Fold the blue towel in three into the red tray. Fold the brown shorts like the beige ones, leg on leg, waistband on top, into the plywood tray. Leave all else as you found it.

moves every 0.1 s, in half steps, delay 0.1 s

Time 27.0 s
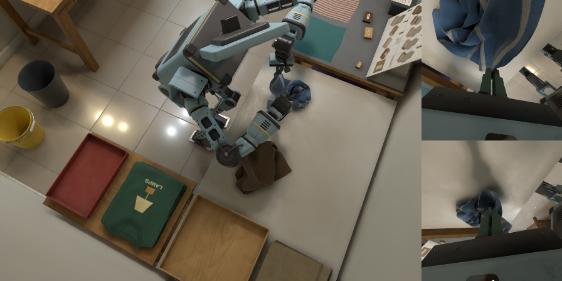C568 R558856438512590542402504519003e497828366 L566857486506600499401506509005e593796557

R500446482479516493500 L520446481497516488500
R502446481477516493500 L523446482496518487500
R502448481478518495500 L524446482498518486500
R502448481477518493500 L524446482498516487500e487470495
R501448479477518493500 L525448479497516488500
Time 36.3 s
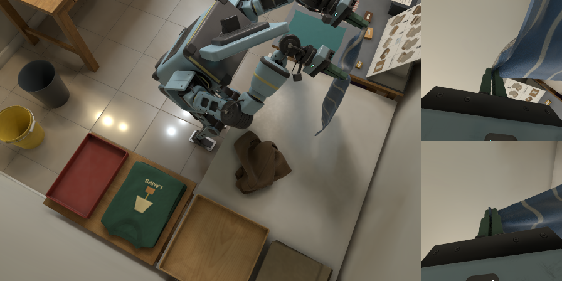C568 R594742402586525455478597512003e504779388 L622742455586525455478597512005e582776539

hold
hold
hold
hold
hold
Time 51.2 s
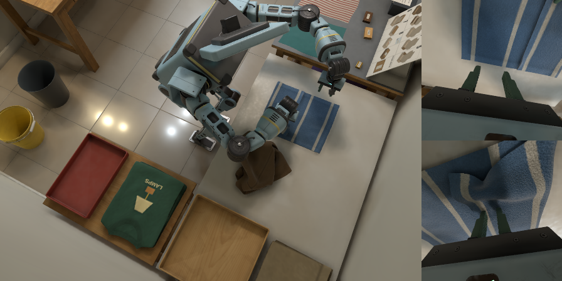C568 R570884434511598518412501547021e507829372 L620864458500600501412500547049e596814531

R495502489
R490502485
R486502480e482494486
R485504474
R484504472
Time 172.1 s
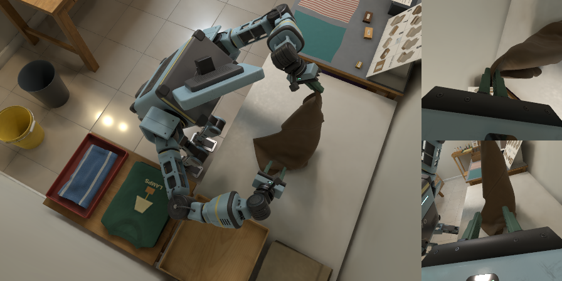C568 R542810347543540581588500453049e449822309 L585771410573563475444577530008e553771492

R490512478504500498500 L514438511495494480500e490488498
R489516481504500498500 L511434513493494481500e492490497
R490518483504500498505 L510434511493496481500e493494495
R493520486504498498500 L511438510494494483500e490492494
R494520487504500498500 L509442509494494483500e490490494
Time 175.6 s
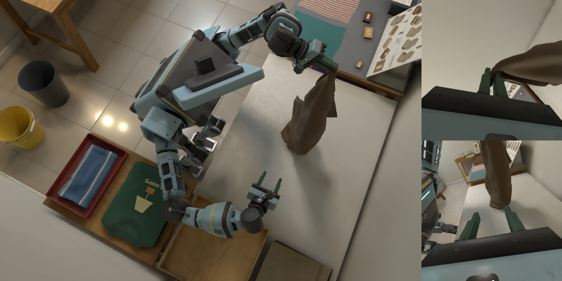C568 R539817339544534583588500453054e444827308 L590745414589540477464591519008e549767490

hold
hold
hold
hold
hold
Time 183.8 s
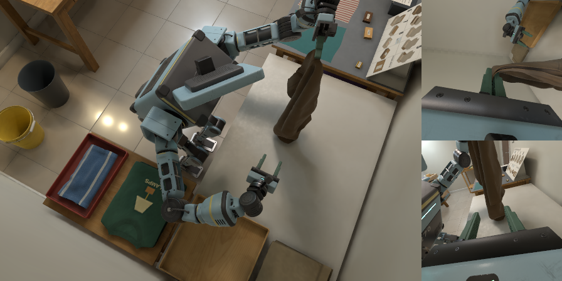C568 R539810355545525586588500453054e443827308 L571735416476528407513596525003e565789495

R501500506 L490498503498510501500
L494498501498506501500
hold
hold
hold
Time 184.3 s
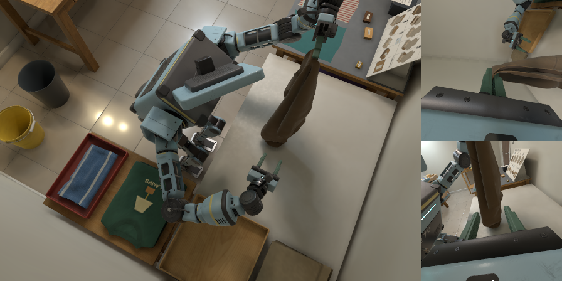C568 R539810356545525586588500453054e443827308 L569735416471527408514596524003e565789493

hold
hold
hold
hold
hold
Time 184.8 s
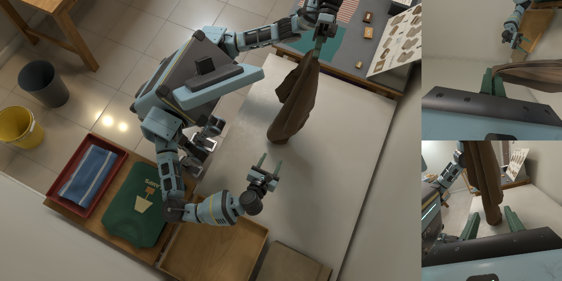C568 R539810356545525586588500453054e443827308 L569735416471527408514596524003e565789493

hold
hold
hold
hold
hold
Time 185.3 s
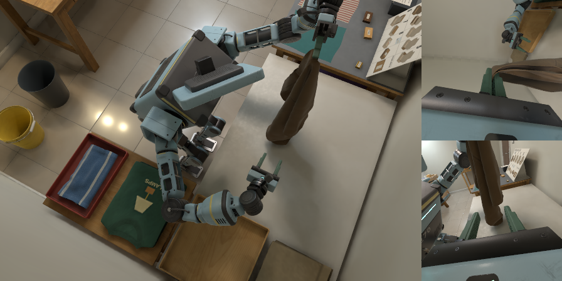C568 R539810356545525586588500453054e443827308 L569735416471527408514596524003e565789493

hold
hold
hold
hold
hold
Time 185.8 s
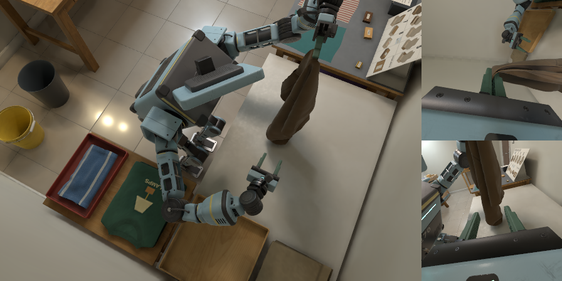C568 R539810356545525586588500453054e443827308 L569735416471527408514596524003e565789493

hold
hold
hold
hold
hold
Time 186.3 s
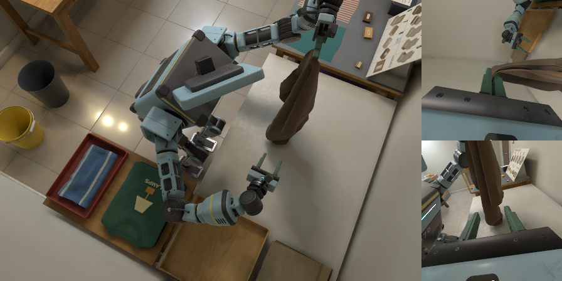C568 R539810356545525586588500453054e443827308 L569735416471527408514596524003e565789493

hold
hold
hold
hold
hold
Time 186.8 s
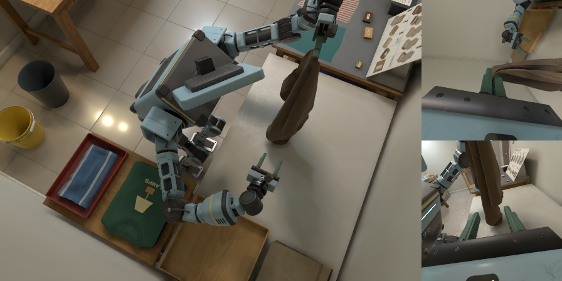C568 R539810356545525586588500453054e443827308 L569735416471527408514596524003e565789493

hold
hold
hold
hold
hold
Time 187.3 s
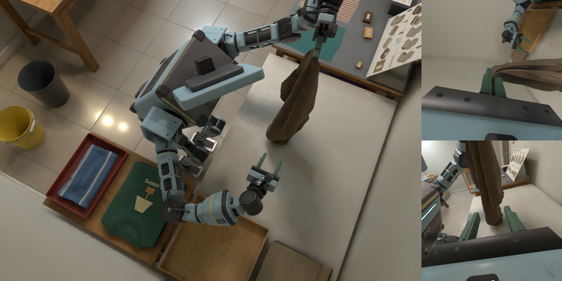C568 R539810356545525586588500453054e443827308 L569735416471527408514596524003e565789493

hold
hold
hold
hold
hold
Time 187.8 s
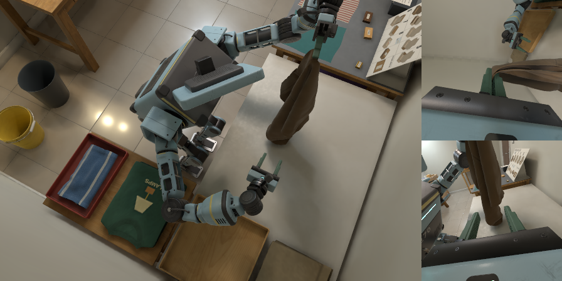C568 R539810356545525586588500453054e443827308 L569735416471527408514596524003e565789493

hold
hold
hold
hold
hold
R498500501497498495500 L502500499500496500500
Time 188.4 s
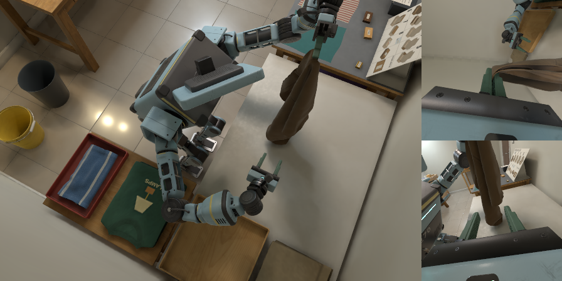C568 R539810356545525586588500453054e443827308 L569735416471527408514596524003e565789493

R496500502495498489500 L502500499500492500500
R495500503490498485500 L504498500498488501500
R493500503485496478500 L504498500498486501500
R494500505482496476500 L506498499500482500500
R494500505481496474500 L508498498500480500500
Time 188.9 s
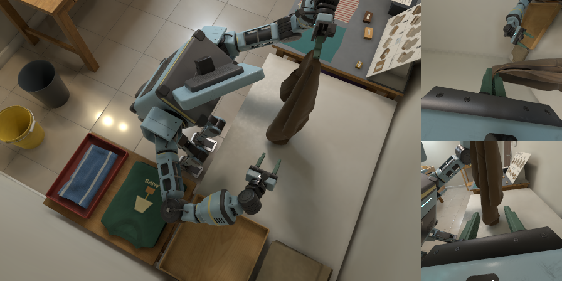C568 R538810357547526584588483457054e442828308 L571735416481527406511596525003e565790496

R492500506482496471500 L506498499499480498500
R494502505482494473500 L506498499499480498500
R494502505482494473500e488498499 L506498499498480501500
R495500507482496471500 L508500498498480501500
R495498507480496472500 L509500500500480500500
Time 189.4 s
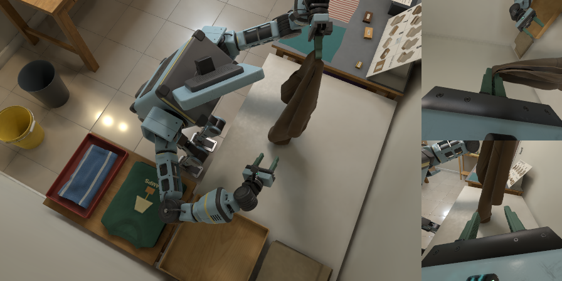C568 R536810358551528582581453466054e438828308 L573735416500527404506596527003e565790501

R495500507481496474500 L509500500500480500500
R495500507482496473500 L508498498498480501500
R495500507482496473500 L508498498498480501500
R495500507482494473500 L511498499500480500500
R495500507481494474500 L511498499500480500500
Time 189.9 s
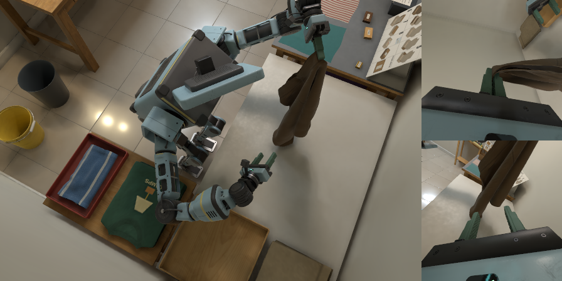C568 R535810360555528578566428480054e436830308 L575735415518527405501596527003e565788504

R496500506481496474500 L509498500500480500500
R495498509482496471500 L509498500500482500500
R495500509482496471500 L509500500500480500500
R495500509482496473500 L509500500498480501500
R497500508482496473500 L510498502498480501500
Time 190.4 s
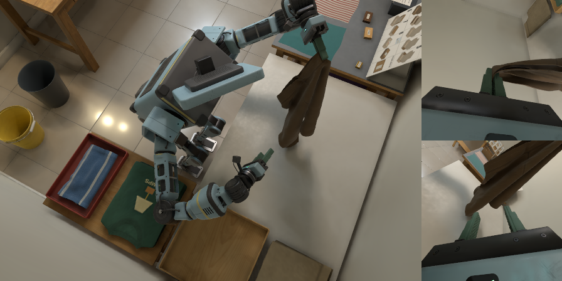C568 R533810362559527576545411497054e434832308 L578735415536527411496596527003e563785505

R497498508481494474500e493500499 L512500501500480500500
R497498508481494474500 L509498500500480500500
R495498509481496474500 L509498500500480500500
R495500509481496474500 L509498500500480500500
R495502509479496475500 L511500499498480501500
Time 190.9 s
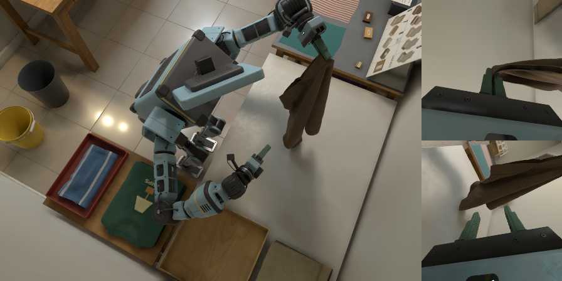C568 R533810365563526573521403516054e432833308 L581735416552527419490596526003e561782504

R497500508477496476500 L512500501497480499500
R497500508475498476500 L512500503499480498500
R498502510476498478500 L511498504500478500500
R496502511476496478500 L512498501500478500500e494492483
R498502510476496478500 L512498501499480498500e499500476
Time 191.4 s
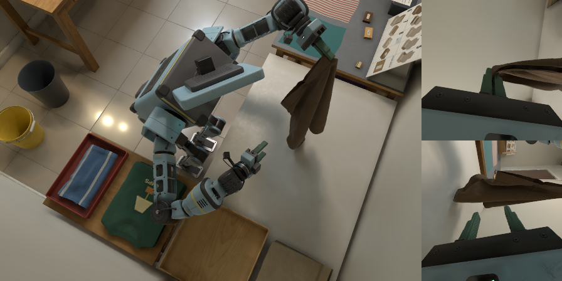C568 R532810367567527569498408538054e432834308 L585735416567527431486596523003e559779502

R498504510476498478500 L514500502497480499500e499498479
R499504512473498477500 L514500502497478499500
R499504512473498477500 L513500505499478498500
R499502512476498478500e496494500 L512498503500480500500
R499504512476496478500e496494500 L514500502498480501500
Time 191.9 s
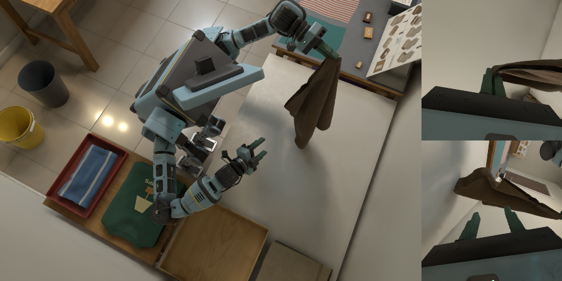C568 R532811370571528564478422559054e431833308 L588735417580525446482597519003e558777497

R499504512476496478500 L515500504497478499500
R500504513476498478500 L515502504499478498500
R500504513475498476500 L514500502499480498500
R501504515475498476500 L515500504499480498500
R502504514474498479500 L515500504500480500500
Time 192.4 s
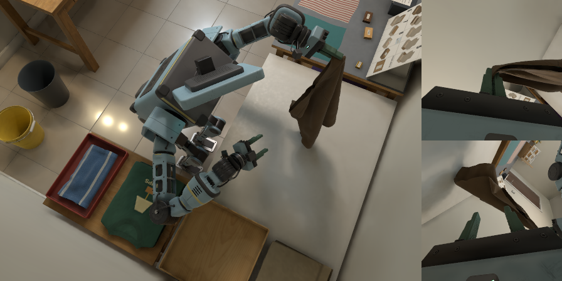C568 R532812374576527559462445574054e431833308 L593735418589525462480597515003e555774493

R502504514474498479500 L515500504498480501500
R501504515476496478500 L515500504497478499500
R501504515476496478500 L515500504499478498500
R501506515476498478500 L515500504499480498500
R502504517476498478500 L515500504499480498500
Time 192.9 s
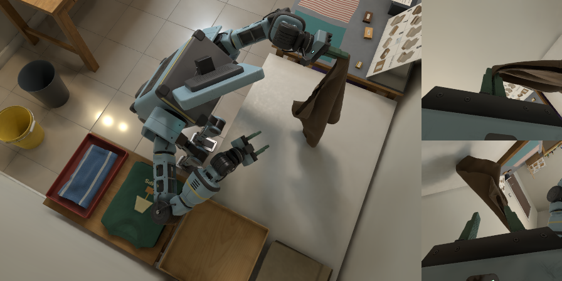C568 R532814378580525555451473583054e432834308 L597736419595524481477597510003e553772487

R501504515476498478500 L515502504500480500500
R502504513480498481500e499498498 L514500502500482500500
R501502511484498485500 L510500502499486498500
R502500508489498490500 L505500502499492498500
R500502504 L503498501497496499500e493492499
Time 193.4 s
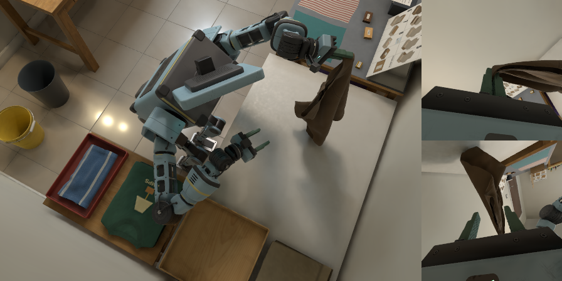C568 R533815382583521552447498585054e433834308 L601736419597523496477597506003e550770482

R500502500497500499500
L498498501500500500500
R500500500
L500500500
hold
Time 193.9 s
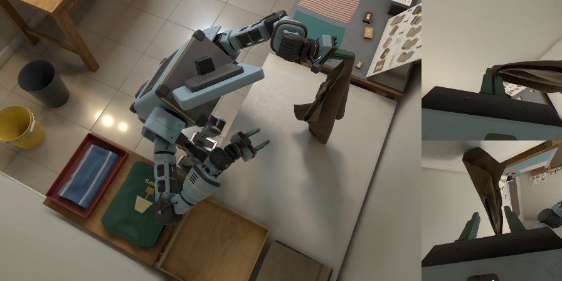C568 R533815382583521552447501585054e433834308 L601736420597524497477597506003e549769482

hold
hold
hold
hold
hold
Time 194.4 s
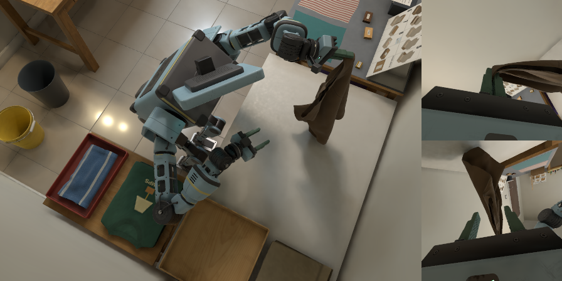C568 R533815382583521552447500585054e433834308 L601736420597524497477597506003e549769482

hold
hold
hold
hold
hold
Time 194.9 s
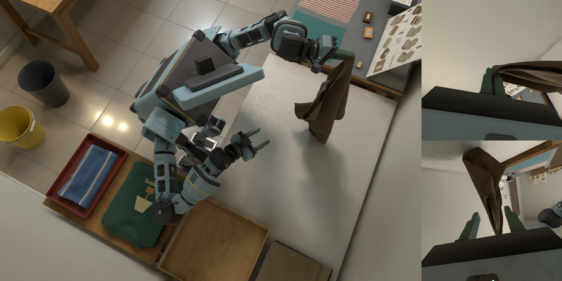C568 R533815382583521552447500585054e433834308 L601736420597524497477597506003e549769482

hold
hold
hold
hold
hold
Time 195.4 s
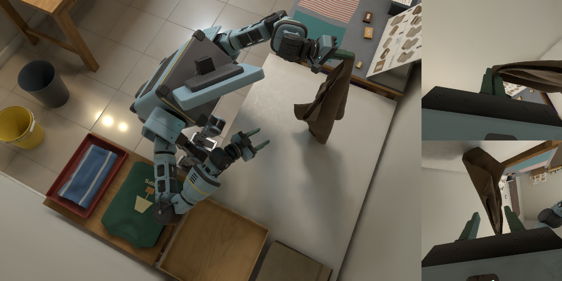C568 R533815382583521552447500585054e433834308 L601736420597524497477597506003e549769482

hold
hold
hold
hold
hold
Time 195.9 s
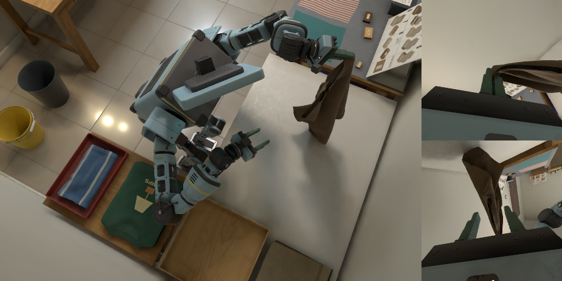C568 R533815382583521552447500585054e433834308 L601736420597524497477597506003e549769482

hold
hold
hold
hold
hold
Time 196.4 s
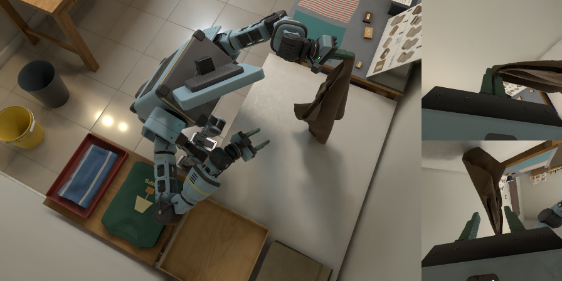C568 R533815382583521552447500585054e433834308 L601736420597524497477597506003e549769482

hold
hold
hold
hold
hold
hold
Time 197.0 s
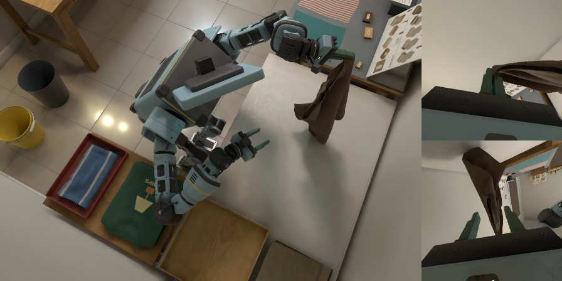C568 R533815382583521552447500585054e433834308 L601736420597524497477597506003e549769482

hold
hold
hold
hold
hold
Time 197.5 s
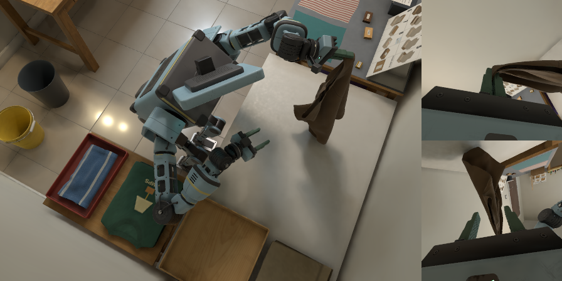C568 R533815382583521552447500585054e433834308 L601736420597524497477597506003e549769482

hold
hold
R506500508500504500500
R512502516500510500500
R521502525500516500500
R531500532500520500497
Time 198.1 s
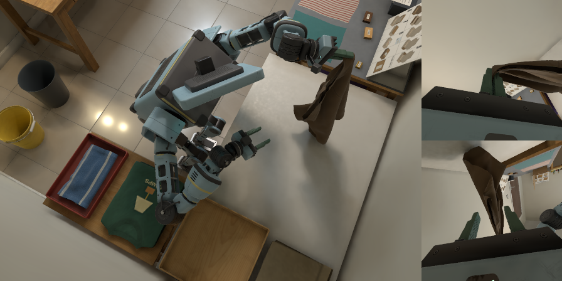C568 R535815384585521548451500587054e440836309 L601736420597524497477597506003e549769482

R537498535500524500500
R540500536500526500496
R542502535500526500500
R541500534499526498500
R542500531499524498500e586496545
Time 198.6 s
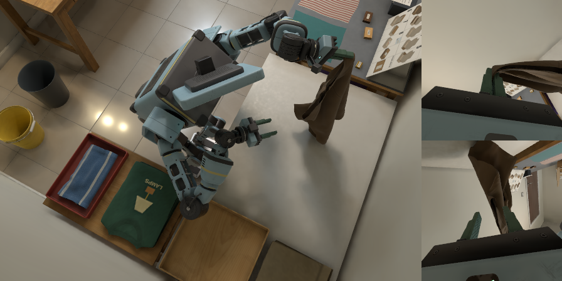C568 R546815394594521527472500596049e468839318 L601736420597524497477597506003e549769482

R543502530500520500497e575492546
R547502528500518500500e570494548
R547502524500518500500e561494548
R546502522500518500500e554494547
R543502519500516500500e546494544
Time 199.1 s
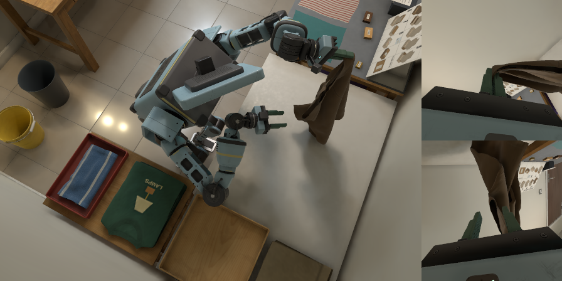C568 R558816401597521509491500600046e486837331 L601736420597524497477597506003e549769483

R536502514500512500500e534496533
R524500508499508498497
R511500504
R503500501500502500500
hold
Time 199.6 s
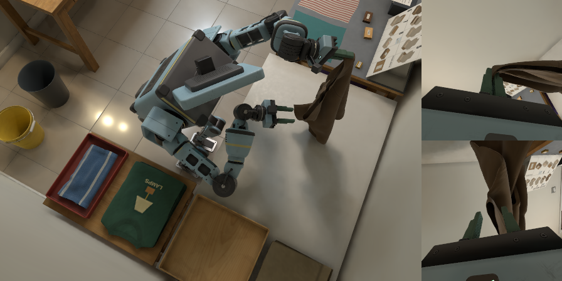C568 R565816404598520500500501600043e492836336 L601736420597524497477597506003e549769483

hold
hold
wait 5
R506500499
R513502498
R520504499
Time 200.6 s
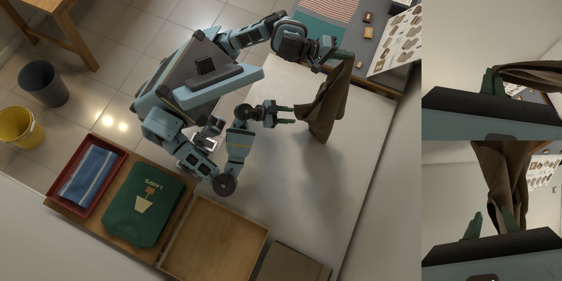C568 R567816404598521500500500600043e492836337 L601736420597524497477597506003e549769483

R526504499
R530504499
R535504499
R535506499
R533506500e504498505
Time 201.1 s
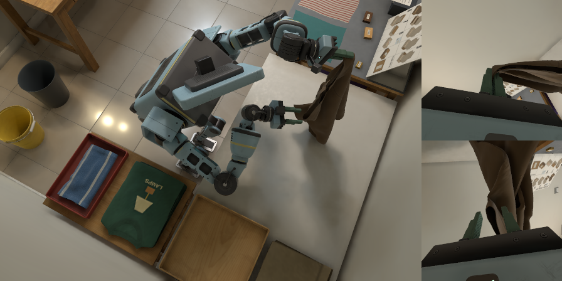C568 R576818403598521500500500600043e494838339 L601736420597524497477597506003e549769483

R530504499
R528504498
R522504500
R515502499
R506500499
